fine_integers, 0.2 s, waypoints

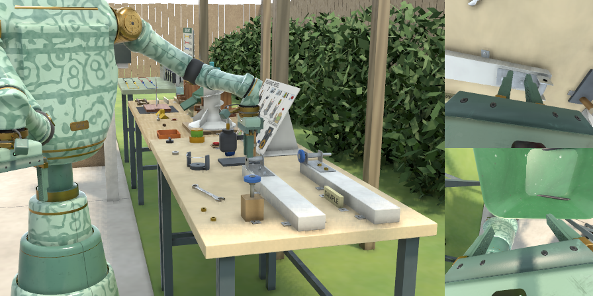R 429 -339 154, 0 0 -100, 0 -100 0, 110. L 374 469 108, -1 1 -100, -82 58 1, 25. Base. Camera 1473 -839 511, -66 71 -22, 73 68 0
42932,-33944,15447,31411,0,-15,11000,37389,46895,10773,14474,-27874,-170,2510,0,0,0

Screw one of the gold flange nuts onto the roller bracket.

42908,-33937,15470,31421,-7,-6,11000,40217,41235,10728,14277,-27970,-139,2210,-5,0,0
